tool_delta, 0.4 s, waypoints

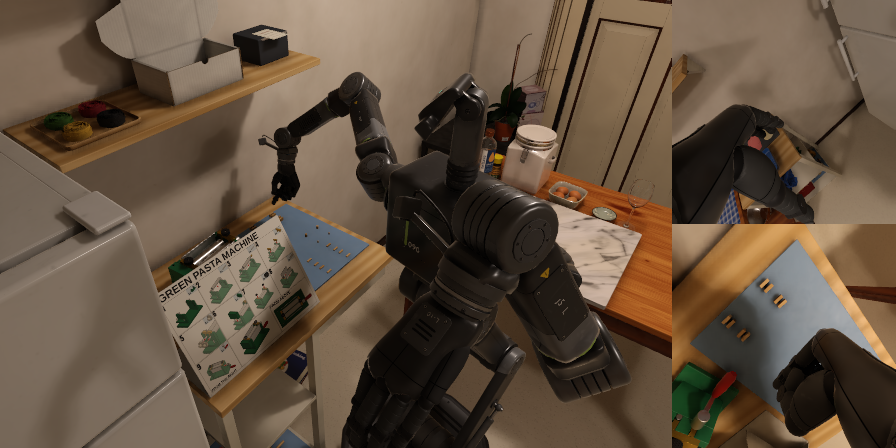R -222 937 1354, -37 59 -72, 32 81 49, 0, tips 21 44 80, 17 47 124, 6 43 75, -10 40 66, -23 38 60. L 59 468 297, 0 100 0, 77 0 63, 96, tips 15 12 123, 21 -106 124, 4 -106 125, -13 -107 122, -28 -104 102. Base. Camera 1090, -1 61 79, 100 2 0

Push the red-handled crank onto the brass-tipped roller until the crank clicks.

R498502491t500500501i500503501m500501500r500500500l501500500 L500500500 B500500500
